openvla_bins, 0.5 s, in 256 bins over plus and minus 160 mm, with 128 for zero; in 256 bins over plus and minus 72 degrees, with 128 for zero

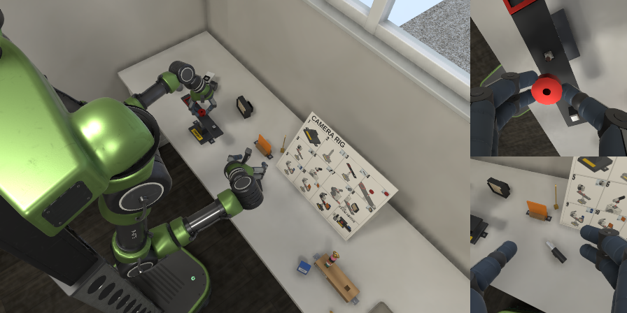R 54 21 1207, 36 -23 90, 88 40 -25, 69, tips 0 -44 146, 12 42 147, -12 42 147. L -136 -187 1460, -7 53 84, 99 -6 12, 23, tips 0 20 145, 12 -20 146, -12 -20 146. Base. Camera 2124, 0 -53 -85

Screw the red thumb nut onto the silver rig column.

128 128 128 128 128 128 141 128 128 128 128 128 128 128 128 128 129 127 131 128 127 127 16 128 128 128 128 128 128 128 128 128 128 128 128
